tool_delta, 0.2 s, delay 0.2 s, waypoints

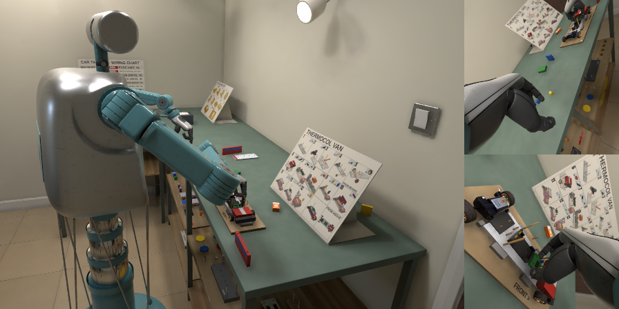R 38 560 993, 10 94 -32, 95 1 32, 14, tips 15 26 124, 15 67 126, 7 44 65. L -217 488 1438, -1 100 -2, -97 -1 23, 25, tips 15 -19 124, 15 -75 126, 6 -43 74. Base. Camera 600, 1 35 94, 100 -4 0

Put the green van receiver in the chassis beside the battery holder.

R500500501499499500486t500505499i501495499m500501500 L499500500500500500501t500501501i500500500m500500500 B500500500
